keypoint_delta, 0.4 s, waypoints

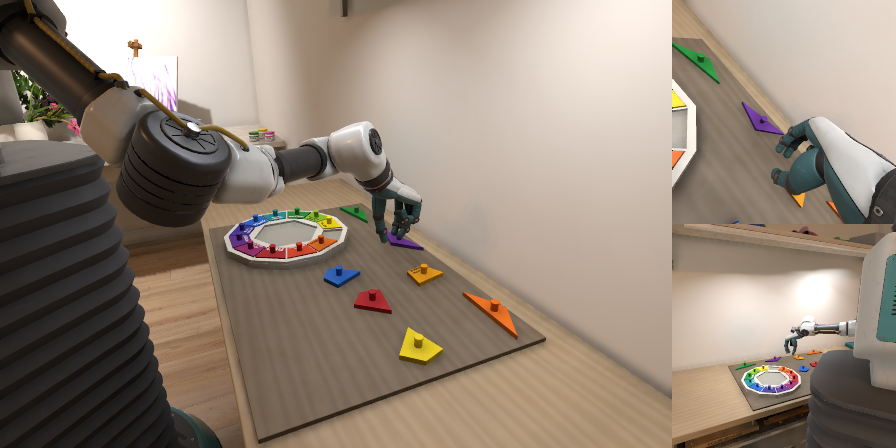R 102 331 717, 0 100 1, 78 0 63, 23, tips 15 28 125, 24 66 126, 6 65 125, -10 40 66, -21 39 59. Base. Camera 407, -1 39 92, 100 3 0

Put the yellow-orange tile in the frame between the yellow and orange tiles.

R552505437496500497504500501t500499500i500500500m500501500r500500500l500500500 B500500500
